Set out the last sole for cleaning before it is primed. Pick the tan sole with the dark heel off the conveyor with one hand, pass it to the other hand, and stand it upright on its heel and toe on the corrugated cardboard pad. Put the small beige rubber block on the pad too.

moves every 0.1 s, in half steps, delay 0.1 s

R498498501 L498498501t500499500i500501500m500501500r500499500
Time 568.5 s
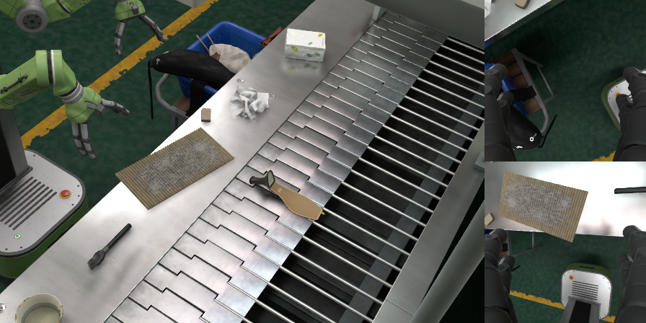C548 R433792536542590509453530417126t518426647i518574647m482574647r482426647e350782556 L440814658531587461412510454126t518574647i518426647m482426647r482574647e355792660

R499492496t500506500i500494500m500494500r500506500 L503496495t500494500i500506500m500506500r500494500
R501484491498504501500t500512500i500489500m500489500r500511500 L509490489499498498500t500488500i500512500m500512500r500488500
R503466478496508501500t500511500i500489500m500489500r500511500 L522482476496496495500t500489500i500512500m500512500r500488500e515510506
R506448466495512504500t500509499i500490499m500490499r500510499 L534472463494492494500t500491500i500511500m500511500r500489500e523512507
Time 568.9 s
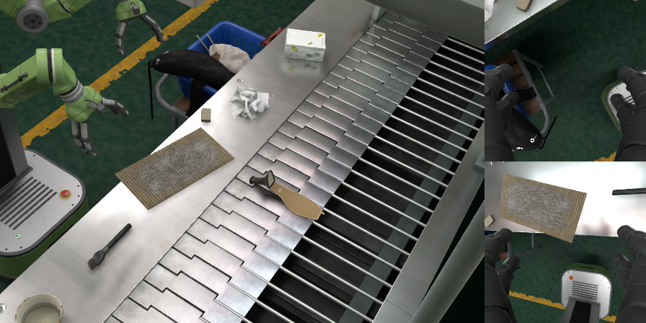C548 R433790534541591507451529418114t518435647i518565647m482565647r482435647e351781555 L442813656532587461413511453113t518565647i518435647m482435647r482565647e355792661

R504428454497520503500t500506500i500489500m500489500r500511500 L548462448493490492500t500494500i500511500m500511500r500489500e535508505
R503414444499526503500t500505500i500489500m500489500r500511500e514462485 L559454436492488490500t500495500i500511500m500511500r500489500e539496504
R497408440503532501500t500505500i500488500m500488500r500512500 L563452431490488489500t500495500i500511500m500511500r500489500
R492404437505534503500t500507500i500489500m500489500r500511500 L565448428490486489500t500493500i500511500m500511500r500489500
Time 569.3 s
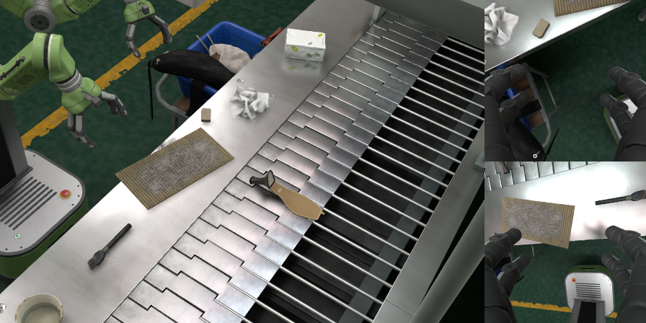C548 R434776524541591500439527425092t518444647i518552647m482552647r482448647e356771551 L453806645539583460417513446091t518556647i518449647m482449647r482551647e362794662

R486402437507536502500t500508500i500489500m500489500r500511500 L565446428490486489500t500492500i500511500m500511500r500489500
R483404436506538500500t500508500i500495500m500495500r500505500 L565448428488488489500t500491500i500512500m500512500r500488500
R484404438508538499500t500509500i500495500m500495500r500505500 L565448430487488487500t500491500i500505500m500505500r500495500
R486404437508538499500t500509500 L567448429487488487500t500491500i500505500m500505500r500495500
